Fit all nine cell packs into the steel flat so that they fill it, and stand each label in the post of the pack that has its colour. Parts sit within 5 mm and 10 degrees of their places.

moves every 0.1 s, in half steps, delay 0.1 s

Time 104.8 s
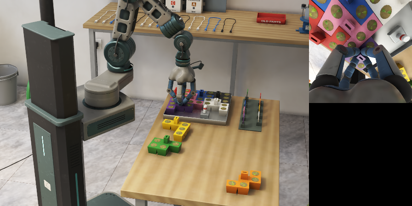C526 R527723721499600499477499403019t500484657i515500658m500522657r483500657e476609734

R500494500t500495500i505500500m500505500r495500500
R501484498t500485500i515500500m500513500r487500500
R504472495t500488500i513500500m500509500r489500500
R515458484500496500500t500493500i509500500m500503500
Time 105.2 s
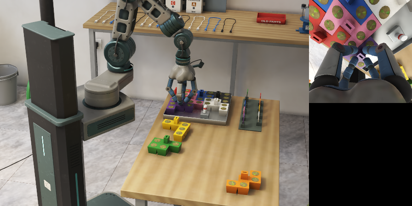C526 R528721721499600499477499403037t500474657i524500658m500530657r475500657e475609735

R529454467500494500500i503500500m500497500
R550468443502490501500m500497500
R563488422502486501500
R570500410500482500500
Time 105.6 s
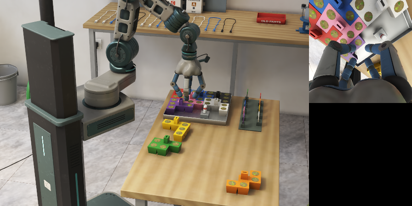C526 R537713710499600500484500401040t500471657i529500658m500530657r470500657e481609730

R568500406500482500500
R565500404500482500500
R562500401498482499500
R556500399500482497500
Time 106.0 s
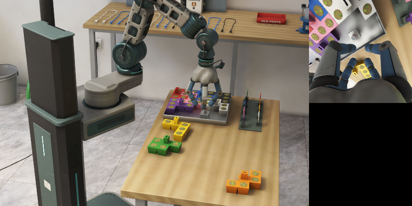C526 R549714692499600500496500400040t500471657i529500658m500530657r470500657e493611722

R553500399500482497500
R549500398500482500500
R546500396500482500500
R540500397500482497500
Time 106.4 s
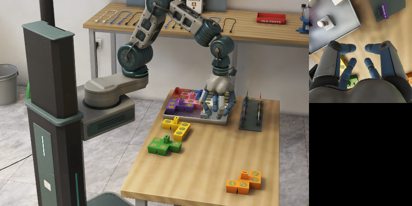C526 R562713668499600500511500401040t500471657i529500658m500530657r470500657e508617704

R537500394500482497500
R532500393498482499500
R526500391500484500500e537536427
R522500390500484500500
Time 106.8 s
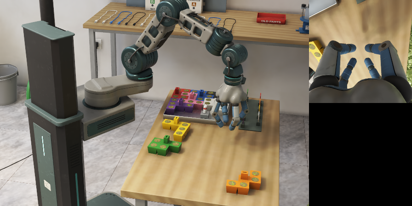C526 R568713649499600500523500403040t500471657i529500658m500530657r470500657e515621693

R519502391498482499500
R516504388498482499500
R513506386500482497500
R509508385500482497500
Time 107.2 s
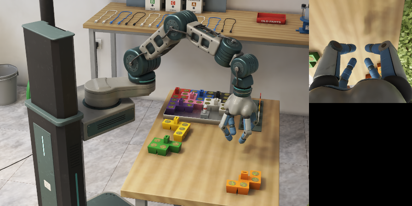C526 R572714626499600500535500406040t500471657i529500658m500530657r470500657e522629676

R504510384498482499500
R500512383498482499500
R494512384500482500500
R491512394500484500500
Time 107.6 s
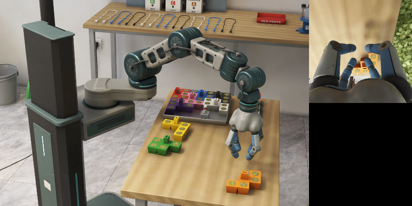C526 R573716601499600500547500412040t500471657i529500658m500530657r470500657e525638657

R492510410500488497500
R494506442500492497500
R495504468498496499500
R500502490
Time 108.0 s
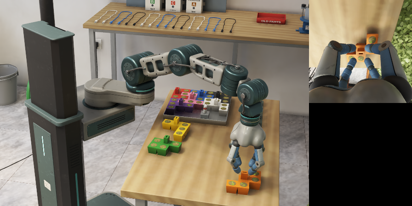C526 R571718585500600501554501416040t500471657i529500658m500530657r470500657e525648640

hold
hold
hold
hold
R500514500t500505500i495500500m500495500r505500500
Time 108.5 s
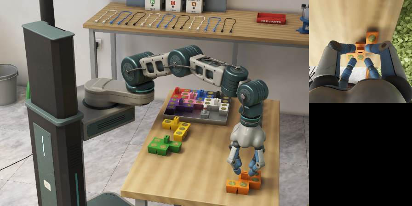C526 R571718584500600500554500416040t500471657i529500658m500530657r470500657e525649639

R500528500
R500534500t500505500i495500500
R500526500t500505500i495500500m500495500r505500500
R500514500t500505500i495500500m500495500r505500500
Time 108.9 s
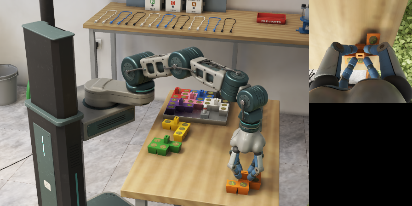C526 R571724584500600500554500416030t500476657i525500658m500525657r475500657e525650639

R500504500t500505500i495500500r505500500
Rt500503500i494500500m500495500r505500500
Rt500502499i497500499m500497499r503500499
Rt500505497i492500496m500492496r507500496
Rt500506497i490500495m500490495r509500495
